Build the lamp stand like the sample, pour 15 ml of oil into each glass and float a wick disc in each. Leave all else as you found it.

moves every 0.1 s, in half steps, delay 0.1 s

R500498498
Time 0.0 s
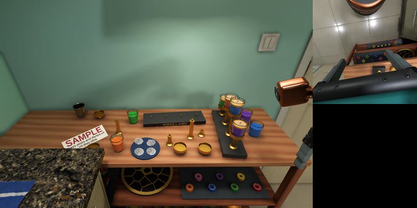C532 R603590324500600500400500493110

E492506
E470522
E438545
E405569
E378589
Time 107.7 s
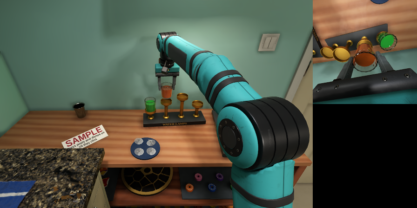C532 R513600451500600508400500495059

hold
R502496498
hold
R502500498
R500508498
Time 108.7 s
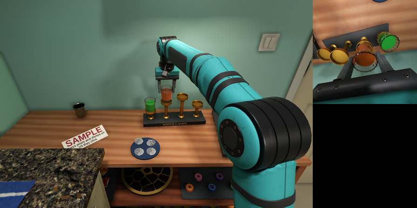C532 R513605451499600509400499495059

R500514498
R500508498
R500504498
R502500498
hold
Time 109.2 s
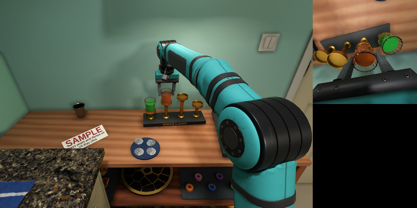C532 R513608451499600509400499495059

hold
R500496498
hold
hold
R502496498
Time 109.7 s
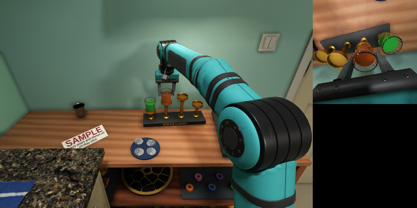C532 R512608451499600509400499495059

R502498498500500500517
hold
hold
hold
hold
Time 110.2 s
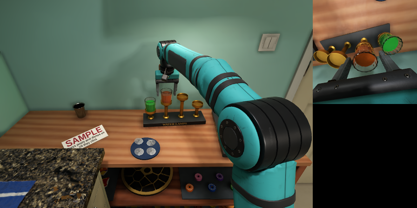C532 R513608451499600509400499495076

hold
R502482498
R502468496
R504446494
R510434493
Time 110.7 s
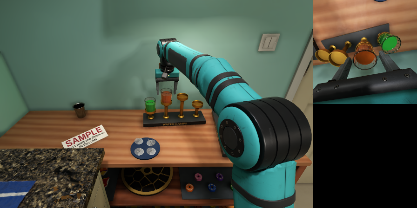C532 R513605451499600509400499495076

R529428487
R551432483
R581440476
R604448471500502500500
R620456468
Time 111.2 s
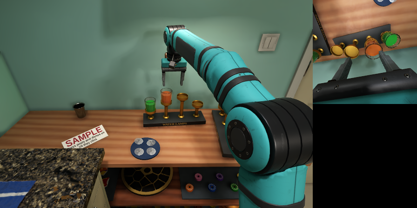C532 R522592448499600509400499495076

R626464466
R630472468500502500500
R629476472
R631480475500502498500
R633482479500502498500
